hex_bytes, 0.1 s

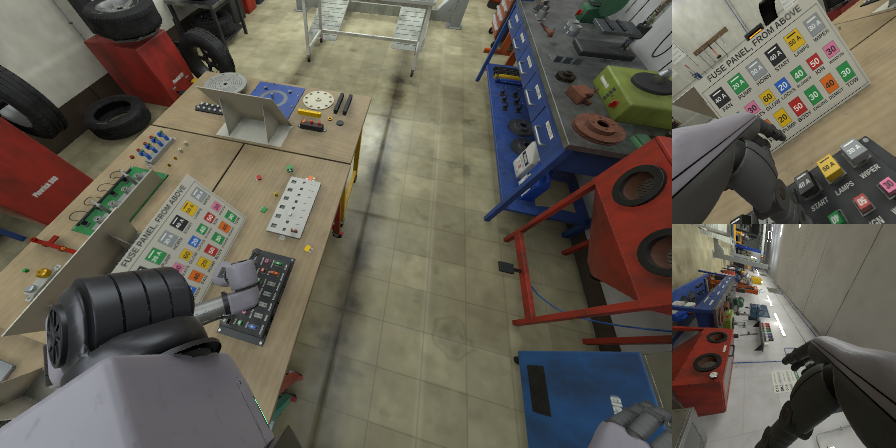R 507 494 -139, 95 30 -3, 19 -52 84, 96, tips 15 -12 123, 26 105 124, 5 106 125, -16 106 122, -40 102 103. L -358 799 233, -1 100 5, 96 2 -28, 70, tips 14 11 123, 26 -105 125, 5 -43 76, -11 -40 66, -27 -38 59. Base. Camera 1763, 0 87 49, 100 0 0

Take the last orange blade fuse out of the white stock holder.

8008008008008008000008008008008008008008008008008008008008008008008008008008008008004348008008008008008008008008008008008008008008008088107F9
